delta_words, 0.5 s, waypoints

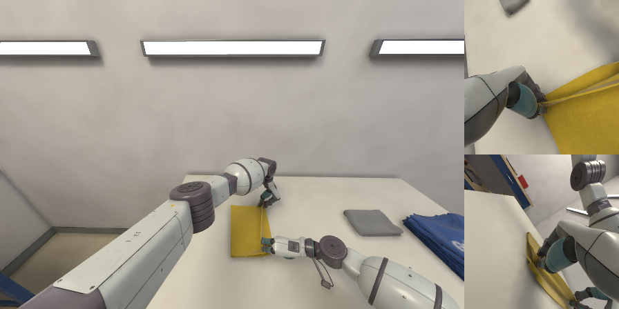R 149 687 383, -44 76 48, -87 -49 -3, 0, tips 22 48 153, 30 64 155, 6 60 153. L 175 687 620, -44 90 -1, -90 -44 -2, 0, tips 21 -46 154, 30 -63 155, 6 -60 154. Base. Head 0 30. Camera 1525, 0 50 87, 100 0 0

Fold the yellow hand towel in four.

R right 1 up 1 near 2 tipnear 9 ccw 6 tipleft 10t505537482i498472486m501492495 L right 1 away 2 tipleft 12t505461482i497526488m501511494 B500500500 E500501
